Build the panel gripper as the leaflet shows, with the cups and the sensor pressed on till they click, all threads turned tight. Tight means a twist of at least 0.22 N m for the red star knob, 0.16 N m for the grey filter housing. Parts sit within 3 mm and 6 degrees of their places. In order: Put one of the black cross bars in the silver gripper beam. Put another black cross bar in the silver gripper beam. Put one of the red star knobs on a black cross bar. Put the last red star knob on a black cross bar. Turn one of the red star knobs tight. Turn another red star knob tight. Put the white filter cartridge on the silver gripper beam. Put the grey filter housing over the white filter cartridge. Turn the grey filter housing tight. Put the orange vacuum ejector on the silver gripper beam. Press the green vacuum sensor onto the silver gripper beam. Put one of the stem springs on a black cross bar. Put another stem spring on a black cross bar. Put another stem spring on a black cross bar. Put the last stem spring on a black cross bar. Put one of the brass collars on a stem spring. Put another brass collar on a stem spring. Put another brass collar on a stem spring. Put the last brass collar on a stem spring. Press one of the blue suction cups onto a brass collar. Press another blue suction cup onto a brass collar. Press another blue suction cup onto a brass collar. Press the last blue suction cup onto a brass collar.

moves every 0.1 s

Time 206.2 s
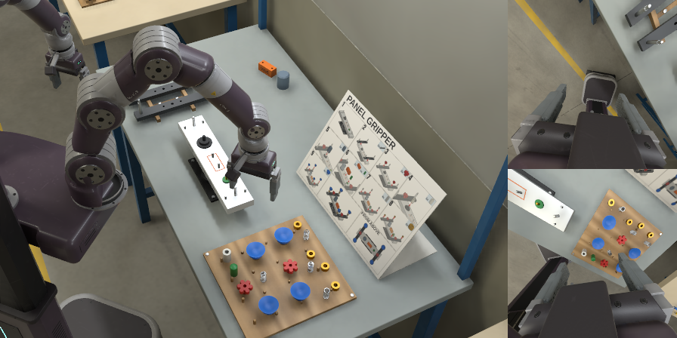C548 R497801512500600500593500463094e450692505 L363817620500600499593500464094e345703584

R499499499 L499499499
B501500497
B504501488
L499500500 B508503476
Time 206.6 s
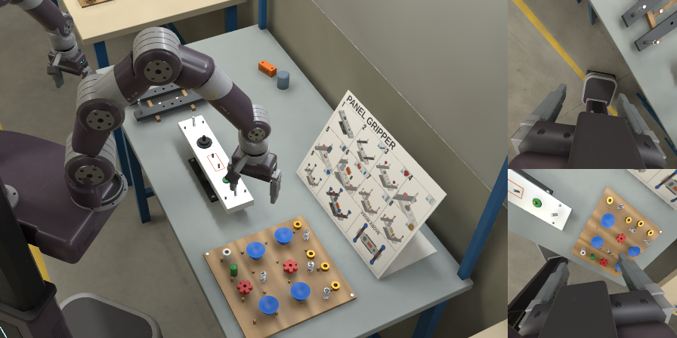C548 R497801509500600500592500461094e450692504 L367816621499600499592500461094e346703585

B512504465
B515504455
B518505445
R499499500 B521506436
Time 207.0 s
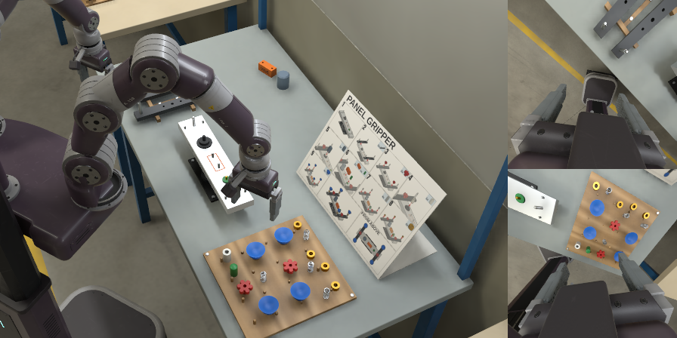C548 R498801496500600500585500448094e450692499 L385817626499600499586500448094e358704592

B524507430
B525507426
B525507424
B526507423
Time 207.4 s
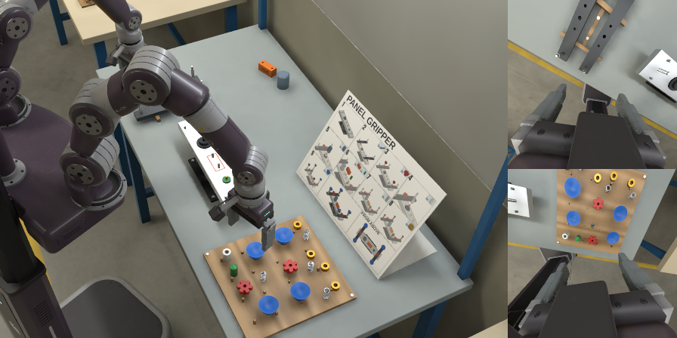C548 R494801477500600500572500430094e449692490 L413817628499600499572500430094e379704601

B526507424
B525506426
B523506432
B520506439
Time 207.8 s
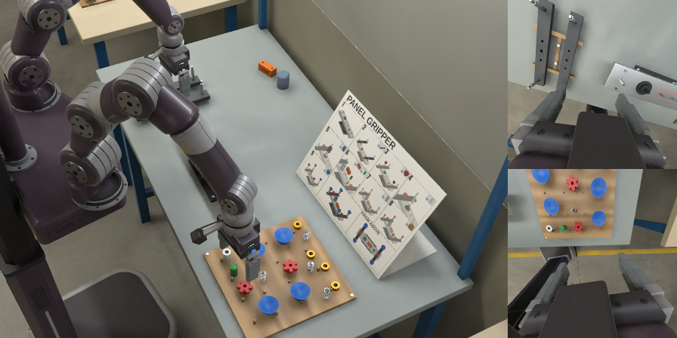C548 R488801459500600500555500416094e446692481 L441817624499600500555500417094e402704605

B517505447
B514504456
B511503467
B507502479
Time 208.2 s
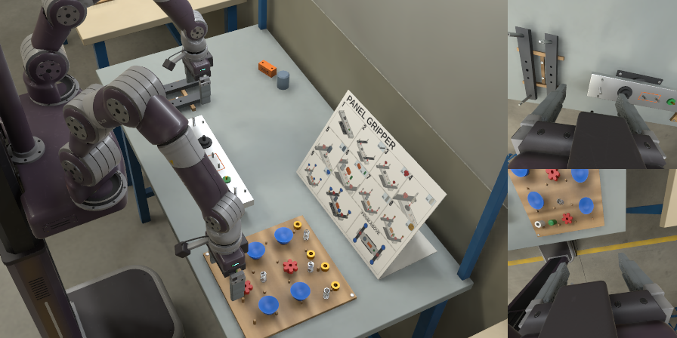C548 R482801449500600500544500410094e442691476 L456817619499600500545500411094e416703604

B503501491
hold
hold
hold
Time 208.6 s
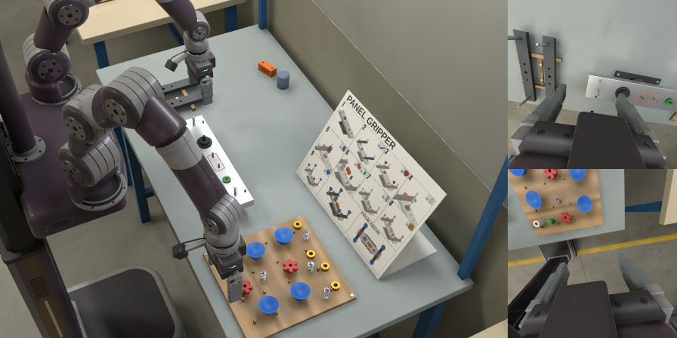C548 R481801448500600500544500410094e442691475 L457816618499600500544500410094e418703604

hold
hold
hold
hold
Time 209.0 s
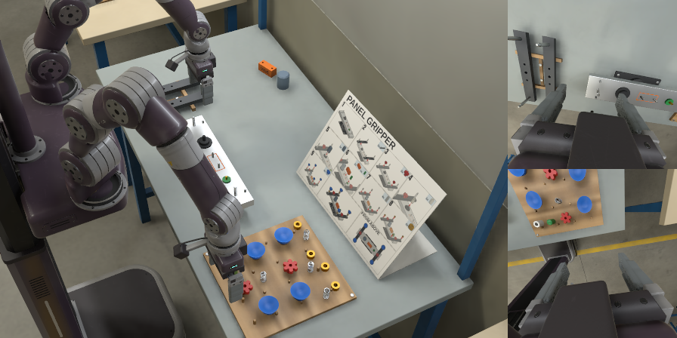C548 R482801449500600500544500410094e442692475 L457817619499600500544500410094e418704604

hold
L495503504500500500460
L491508509500500500460
L484516517500500499463
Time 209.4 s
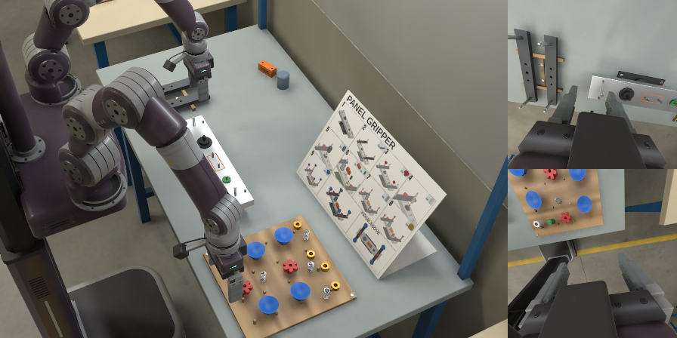C548 R481801449500600500544500410094e442692475 L455818620499600500544500410055e418704606

L477523525
L472528529
L470530532
L469531532
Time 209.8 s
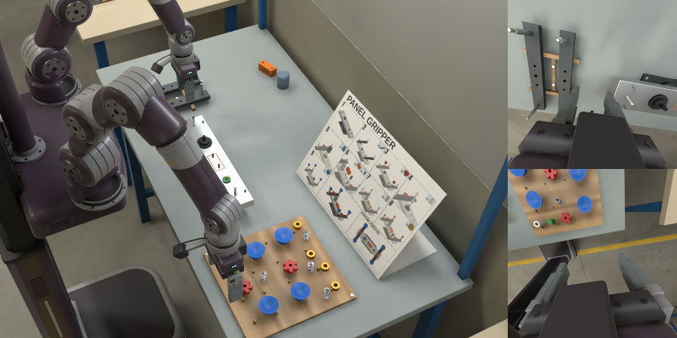C548 R481801449500600500544500410094e442692475 L444830632500600499544499410048e417711616

L469531532
L471530529501501500500
L476528525
L484522517
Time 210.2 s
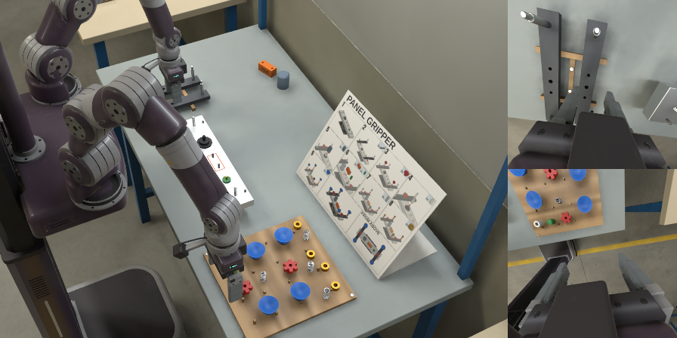C548 R481801449500600500544500410094e442692475 L433843644500600499543499410048e415721629

L491515509
L496507504
L498502501
hold
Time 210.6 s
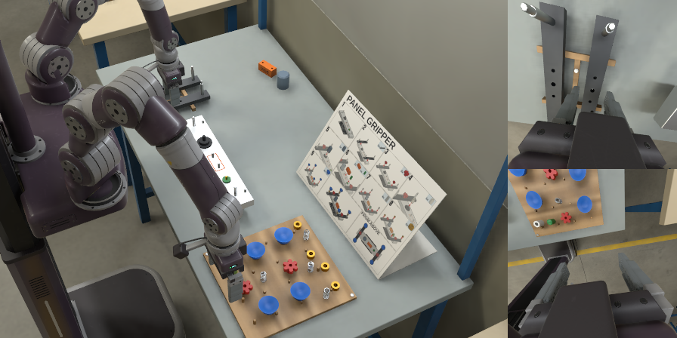C548 R481801449500600500544500410094e442692475 L431848646500600499543500410048e414724631

hold
L499499500
hold
L498498500
hold
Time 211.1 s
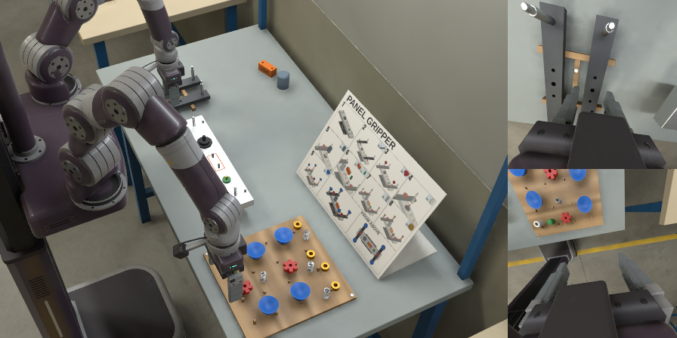C548 R481801449500600500544500410094e442692475 L431847646500600500543500410048e414724631

hold
hold
L499503499
L498508499
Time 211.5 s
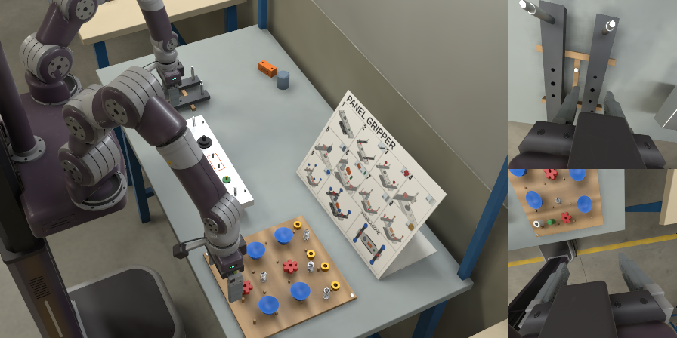C548 R481801449500600500544500410094e442692475 L430848646500600500543500410048e414725631

L498513500
L498515500
L498514499
L499509500
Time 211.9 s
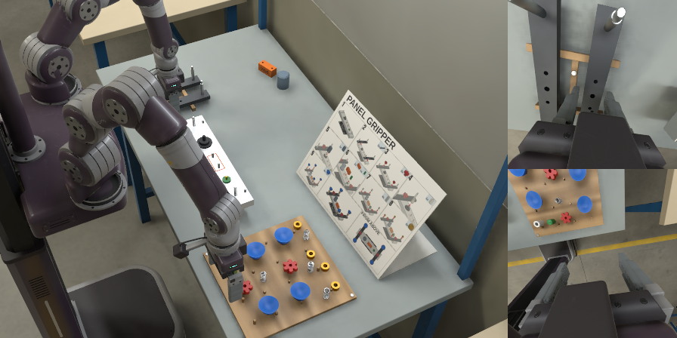C548 R481801449500600500544500410094e442692475 L430854646500600499543500410048e416730633

L499504500
hold
hold
L499499500500499500460
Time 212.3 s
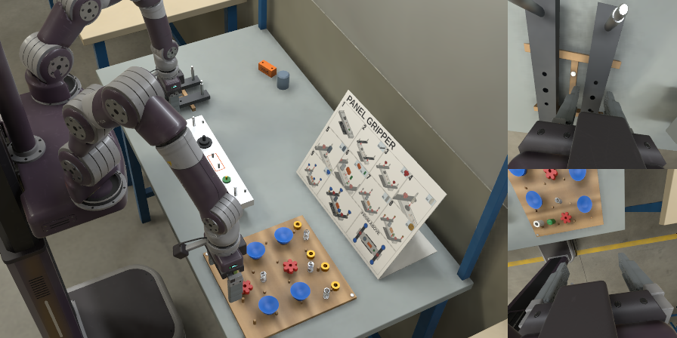C548 R481801449500600500544500410094e442692475 L430855646500600500543500410042e416731633

L499499500500499500460
L499500500500500499467
hold
L499499500
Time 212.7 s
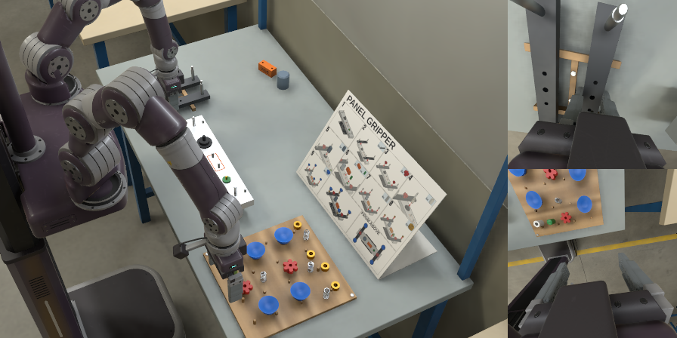C548 R481801449500600500544500410094e442692475 L430855646500600499544500410033e416731633

L499494500
L499486500
L500474499
L502464495
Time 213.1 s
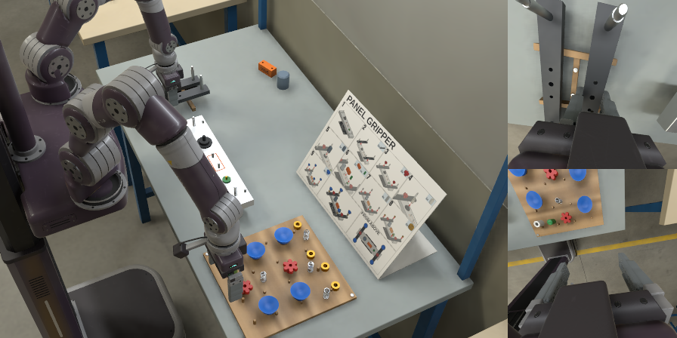C548 R481801449500600500544500410094e442692475 L430850646501600500544499410033e414726632

L507459486
L512460476
L516466467
L520474460
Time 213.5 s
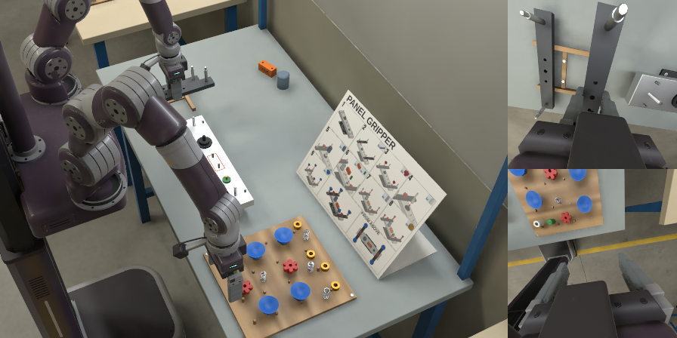C548 R481801449500600500544500410094e442692475 L435834636500600500544500410033e414712621

L522482456
L523488455
L523492454
L523493453
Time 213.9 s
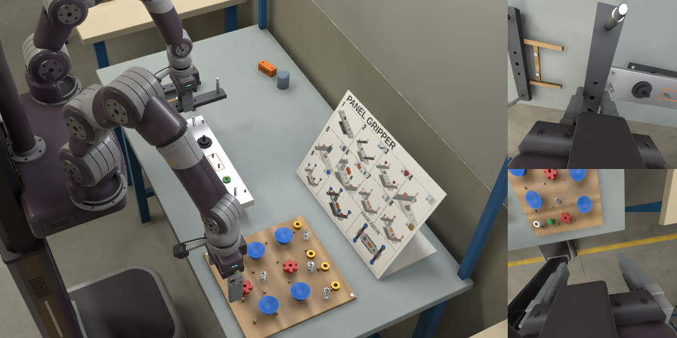C548 R481801449500600500544500410094e442692475 L446828615500600501544501410033e418708606

L523494453
L523494453
L523495453
L523495454
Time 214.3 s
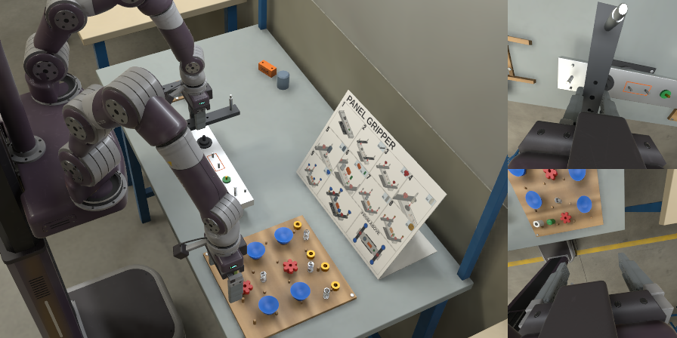C548 R481801449500600500544500410094e442691475 L456827595500600501544501410033e423708593

L523494454
L523494453
L523494453
L523495453
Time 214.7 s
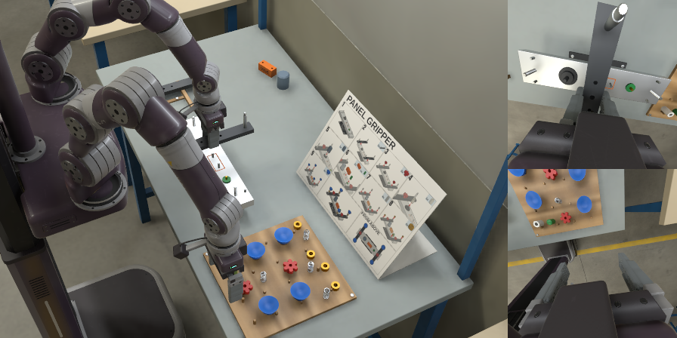C548 R481801449500600500544500410094e442691475 L465825577500600501544501410033e426710580

L523494454
L523494454
L523495454
L522497454
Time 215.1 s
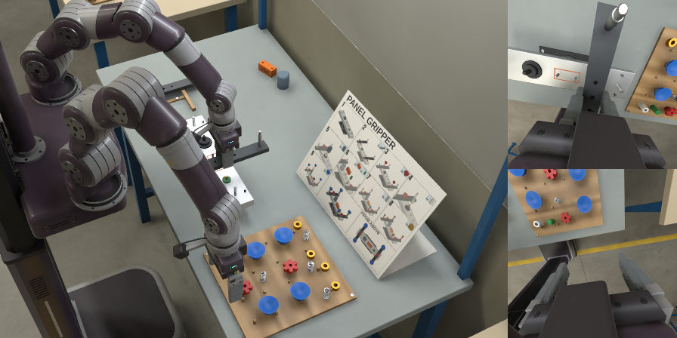C548 R481801449500600500544500410094e442691475 L477824555499600501544501410033e430715569

L521501457
L518506464
L511510477
L504510490
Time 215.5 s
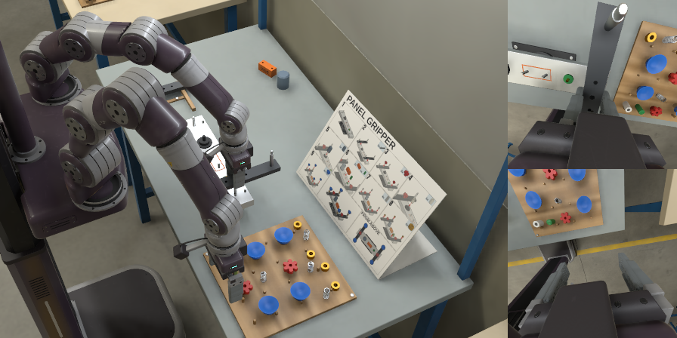C548 R482801448500600500544500410094e442691475 L483828542500600501544501410033e433725560

L501505497
hold
hold
hold
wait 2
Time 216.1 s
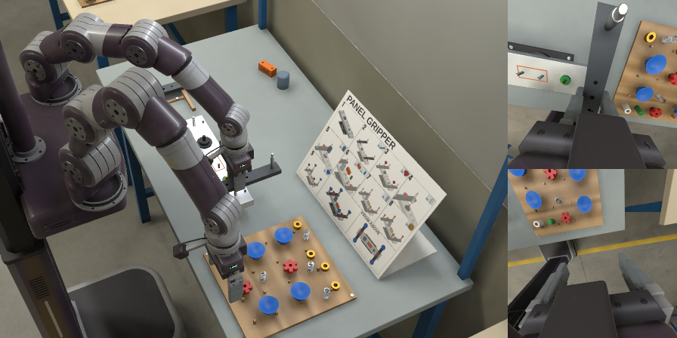C548 R481801449500600500544500410094e442691475 L484829542500600500544500410033e434726560

hold
L498498501
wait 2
L497500501
L496501501
L495502501
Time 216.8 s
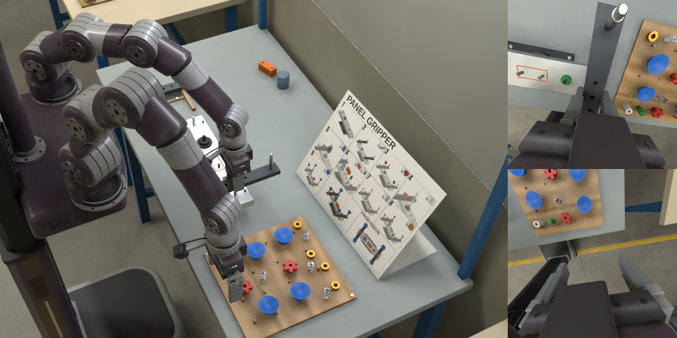C548 R481801449500600500544500410094e442691475 L483829542500600500544500410033e434726560

L496502500
L497503500
L498503501
L499503501
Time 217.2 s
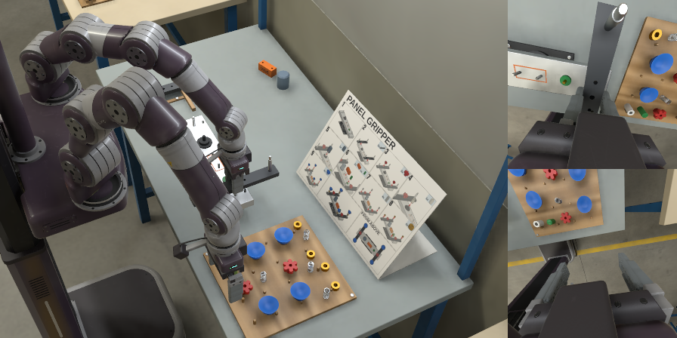C548 R481801449500600500544500410094e442691475 L482832542500600500544500410033e434727560

L499503500
L499503500
L499503501
L499504501
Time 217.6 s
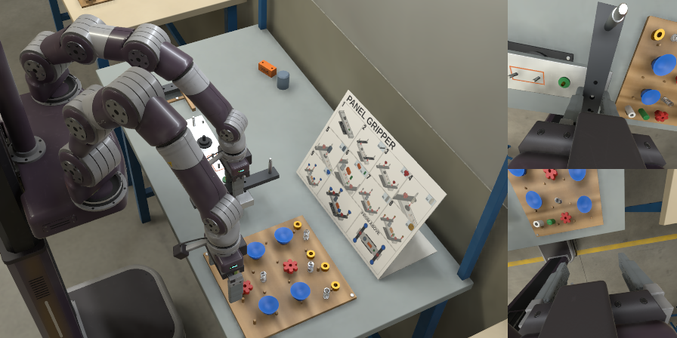C548 R481801449500600500544500410094e442691475 L483834542500600500544500410033e435729560

L499504500
L498503500
L498502500
L498503501
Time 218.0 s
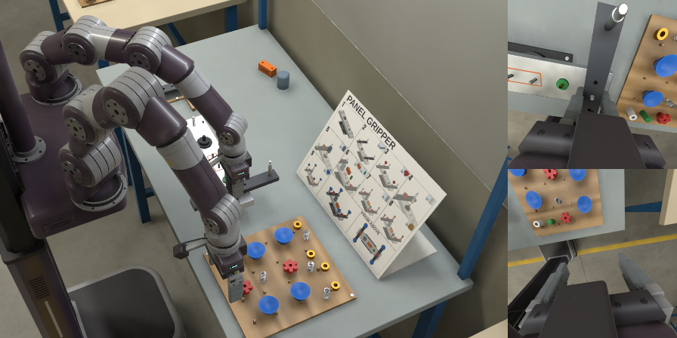C548 R481801449500600500544500410094e442691475 L482836542500600500544500410033e435731559

L499503501
L499503501
L499503500
L499503500
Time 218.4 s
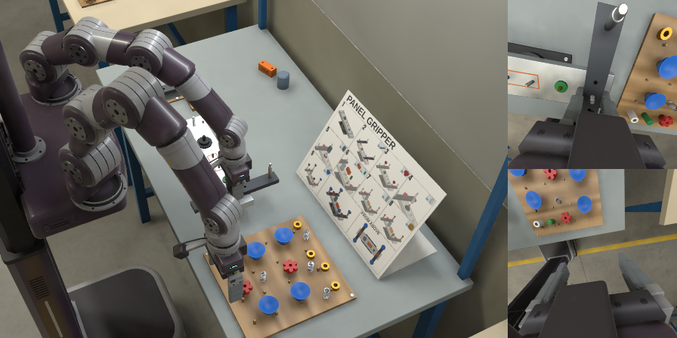C548 R481801449500600500544500410094e442691475 L483839542500600500544500410033e436732559

L499503500
L498503501
L498501501
hold
L499499500
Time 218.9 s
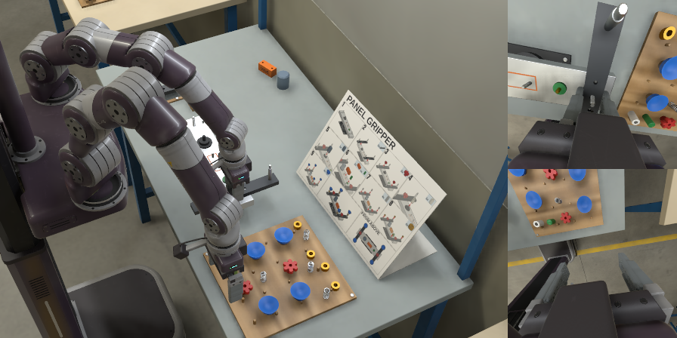C548 R481801449500600500544500410094e442691475 L482840542500600500544500410033e436734559

hold
hold
L499500500500500500511
hold
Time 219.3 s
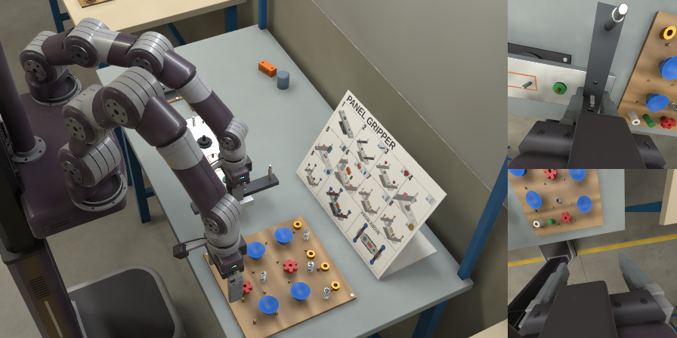C548 R481801449500600500544500410094e442691475 L483840542499600500543501410036e436734559

hold
hold
L498496501
L498490501
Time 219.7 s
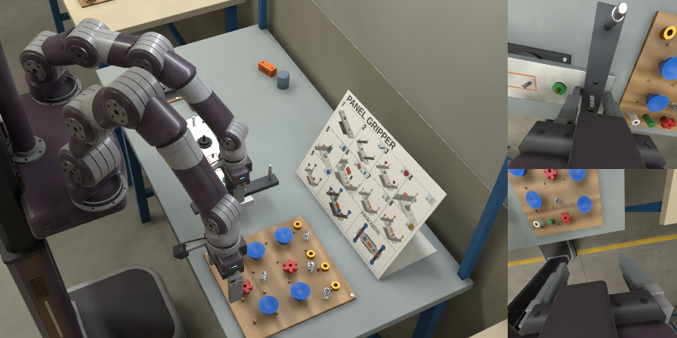C548 R481801449500600500544500410094e442691475 L482840542500600501544501410044e436734559

L497481503
L493471508
L486467518500500500503
L477474530
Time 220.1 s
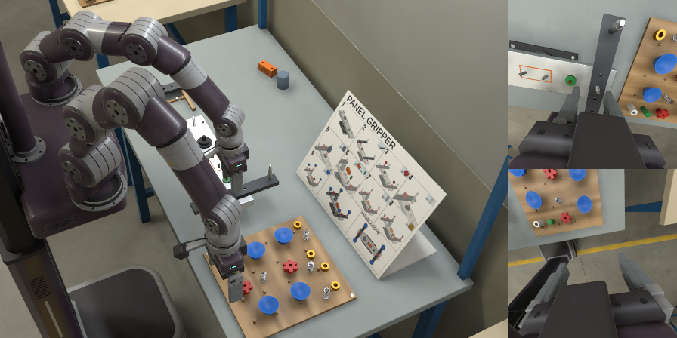C548 R481801449500600500544500410094e442691475 L480829546500600500543500410047e433723562

L471485539
L469496543
L469503543
L468506543
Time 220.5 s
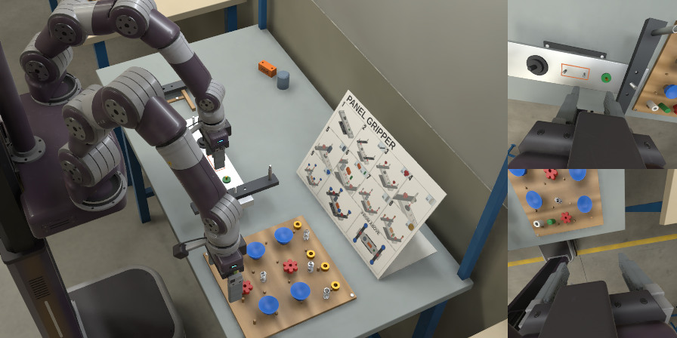C548 R481801449500600500544500410094e442691475 L467827563500600500543500410047e427713572

L469507544500499501500
L470508545
L470508545
L471508546
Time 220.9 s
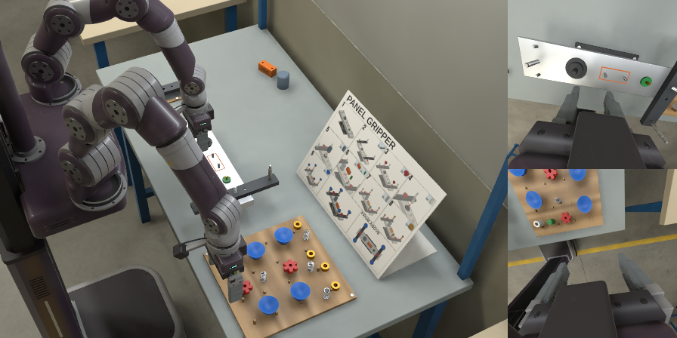C548 R481801449500600500544500410094e442691475 L455830582500600499544499410047e424710583

L473508546
L474508547
L474508547
L475508548
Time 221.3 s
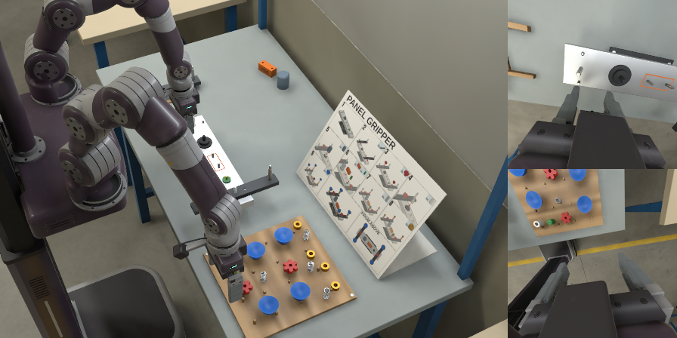C548 R481801449500600500544500410094e442692475 L444833601500600499544499410047e422710597

L476508548
L478508549
L478508550
L479508550
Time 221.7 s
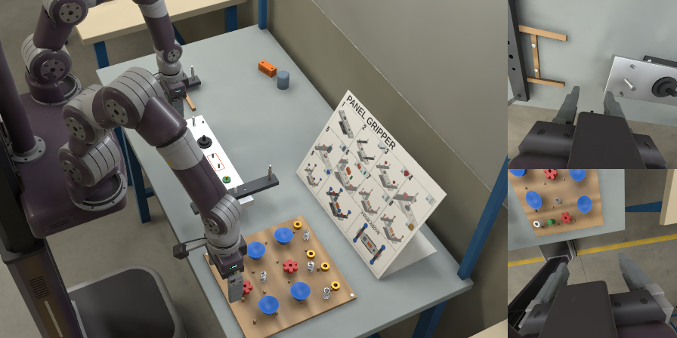C548 R481801449500600500544500410094e442692475 L435837622500600498544499410047e417713613

L480508550
L481508550
L482507551
L482508551
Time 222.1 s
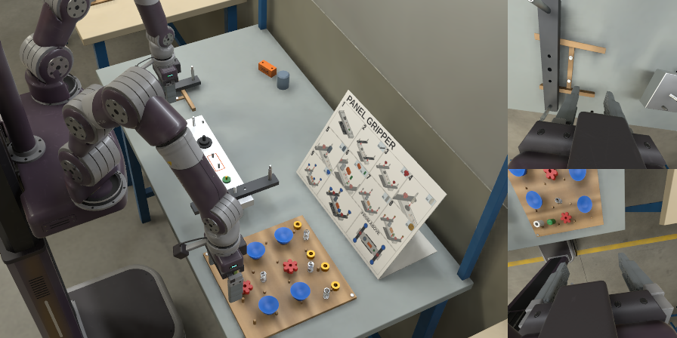C548 R481801449500600500544500410094e442692475 L428840643500600498544498410047e411717628

L483509549
L485510545
L488510536
L491510522
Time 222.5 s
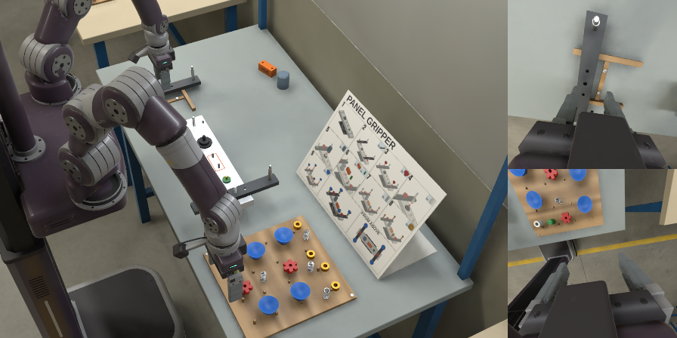C548 R481801449500600500544500410094e442692475 L423844660500600498544498410047e405724639

L495508511
hold
hold
hold
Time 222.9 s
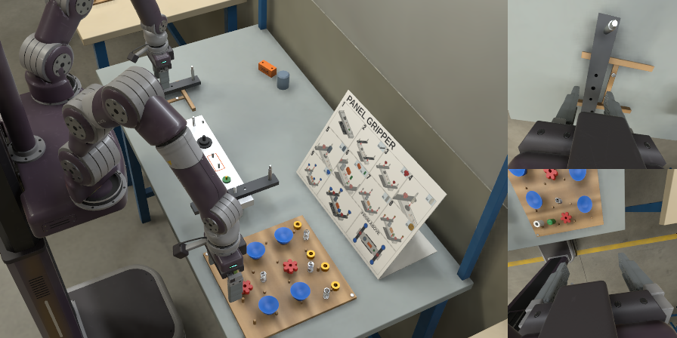C548 R481801449500600500544500410094e442692475 L422847664500600499544499410047e404726641

L499504500501501500500
L499509501
L499514501
L499517500
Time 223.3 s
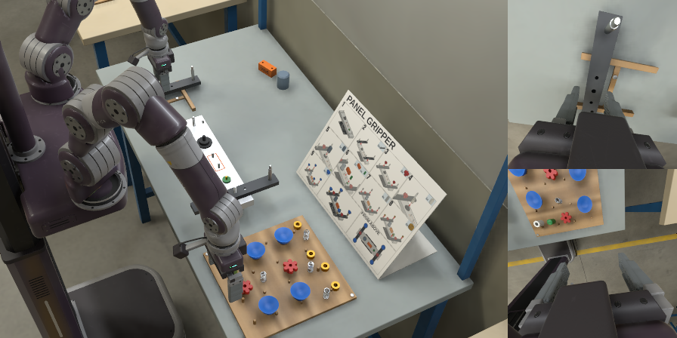C548 R481801449500600500544500410094e442692475 L421850665500600499543500410047e405730642

L499515500
L499511500
L499505500
hold
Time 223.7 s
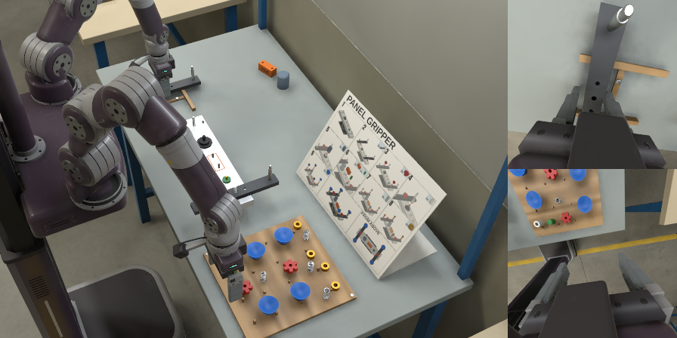C548 R481801449500600500544500410094e442692475 L421856665500600499543500410047e406734643

hold
L499499499500500500460
L499499500500500500460
L500499500500500500466
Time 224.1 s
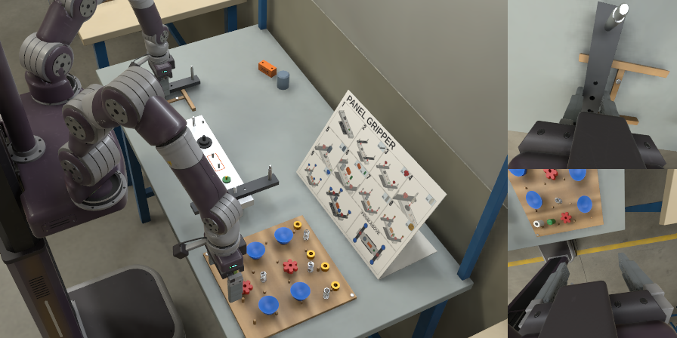C548 R481801449500600500544500410094e442692475 L421856664499600499543500410033e406734643

hold
R500502501500501500460 L499496500
R501506504500502500460 L499489500
R502513509500505500463 L502481495
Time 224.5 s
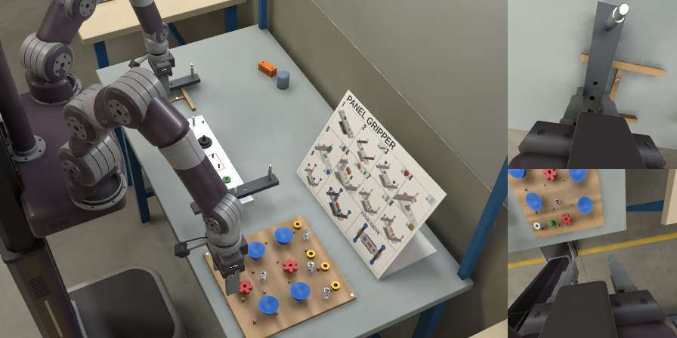C548 R482802450500600500542500409058e443692475 L421854665500600500543500410033e406733642

R504522514500508500500 L507475485
R506530519500511500500 L513473473
R507536523500513500500 L519475462
R508539525500514499500 L523479456
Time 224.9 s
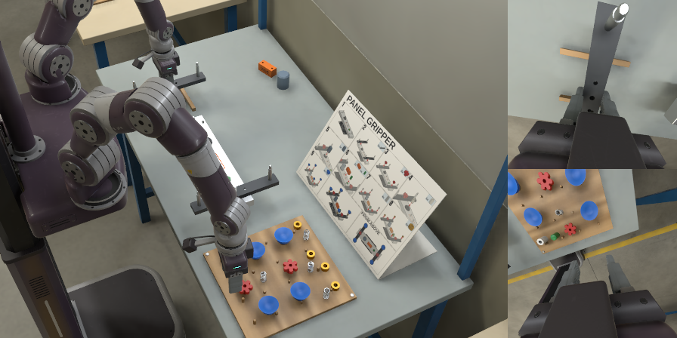C548 R485817459499600500525500403051e451698476 L428843652499600500544501410033e409722634

R508539526500514499500 L524480454
R508538526500515499500 L523480454
R508538526500515499500 L523481454
R506537524501513499500 L523481454
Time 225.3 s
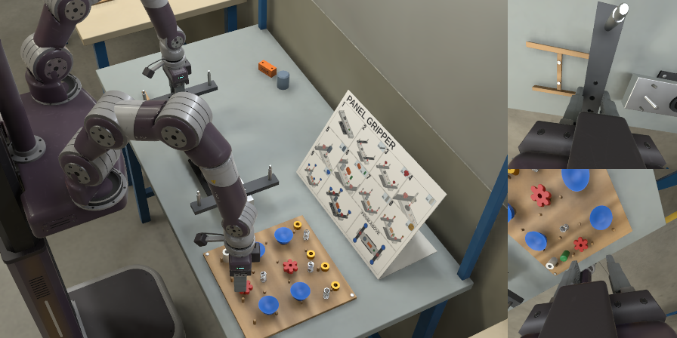C548 R488832469499600499506499400051e463710479 L437836635499600501544501410033e416714619

R506534520501511499500 L523480454
R504527515500509499500 L522481455
R502518509500506499500 L521484457
R500509504 L517491466
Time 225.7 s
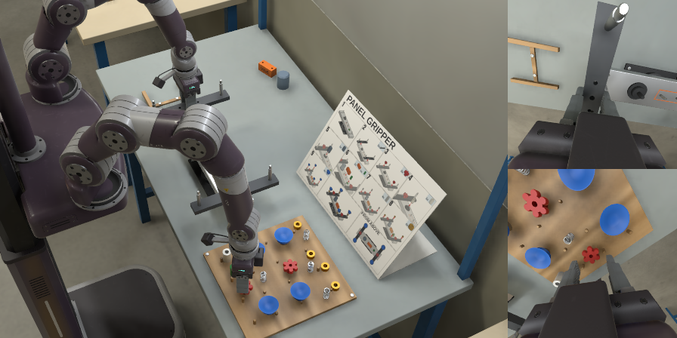C548 R490845476499600500492500400051e470720482 L448828614499600501543501410033e419709605

R499503502 L511498478
L505501489
L501500496
hold
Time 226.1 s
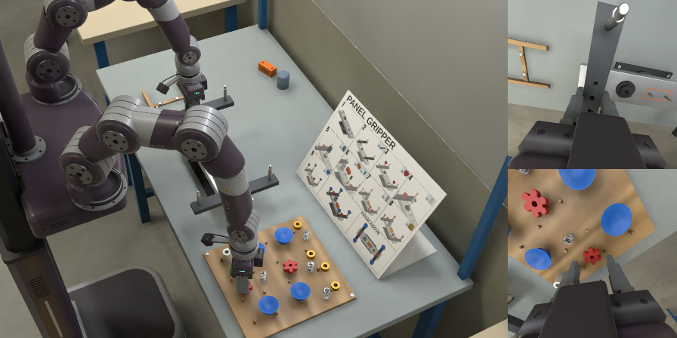C548 R491845476500600500492500400051e470721482 L450829609499600500543500410033e421709601

hold
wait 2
R498498500
hold
hold
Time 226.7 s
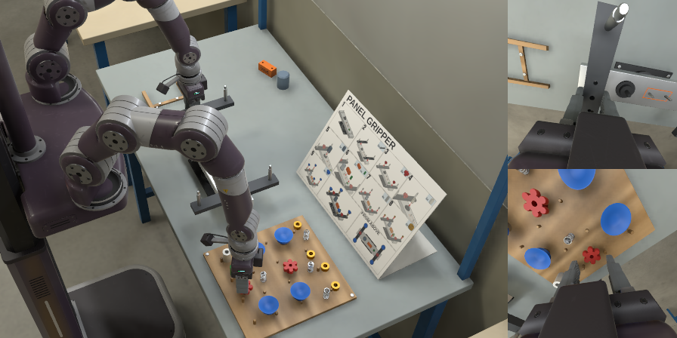C548 R490845476500600500492500400051e470721482 L450829609499600500543500410033e421709601

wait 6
L498499500
L498501500
L498503500
L499504500
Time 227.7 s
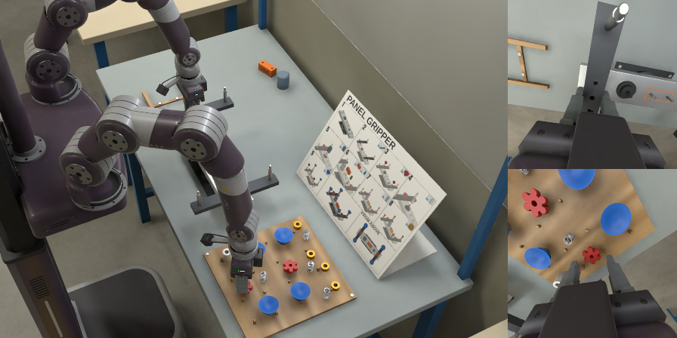C548 R490845476500600500492500400051e470721482 L450830609499600500543500410033e421710601

L499504500
L499503500
L499503500
L498504500
